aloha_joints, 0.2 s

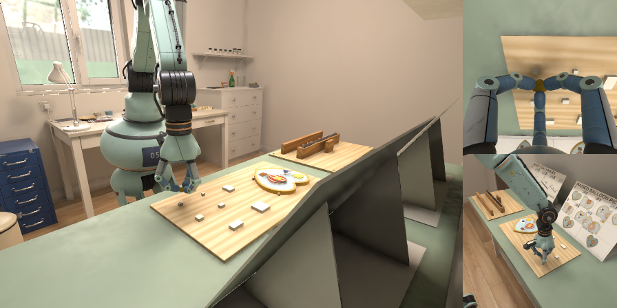R joints 19 36 99 5 37 -83, 470 -169 52, 0 1 -100, 49 87 1, 15, tips 0 -16 133, 13 7 132, -13 8 133. Torso joints 270. Base. Camera 946 -482 335, -66 68 -32, 71 70 1
[0.331, 0.635, 1.728, 0.087, 0.650, -1.453, 0.10, 0.000, -0.016, 0.133, 0.013, 0.007, 0.132, -0.013, 0.008, 0.133, 0.270, 0.000, 0.000, 0.000]

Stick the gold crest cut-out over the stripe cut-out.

[0.255, 0.616, 1.717, 0.067, 0.677, -1.359, 0.00, 0.000, -0.014, 0.131, 0.010, 0.006, 0.130, -0.011, 0.006, 0.131, 0.270, 0.000, 0.000, 0.000]
